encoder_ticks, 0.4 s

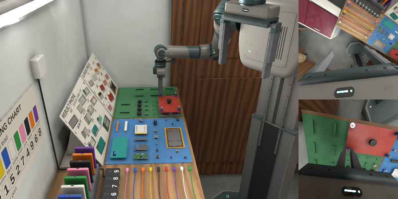R joints -43 28 53 110 -131 94 7, 117 -656 68, 0 0 -100, 59 80 0, 17. L joints 116 37 -88 112 -64 98 -103, 500 152 562, 0 0 -100, 0 -100 0, 128. Torso joints 938. Base. Camera 1152 577 843, -54 -70 -46, -79 62 -2
1554,2370,2646,3299,561,3123,2123,17,3365,2467,1049,3320,1319,3167,880,128,938,0,0,2048

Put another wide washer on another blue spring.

1556,2367,2640,3293,555,3114,2120,0,3365,2467,1049,3320,1319,3166,881,128,938,0,0,2048
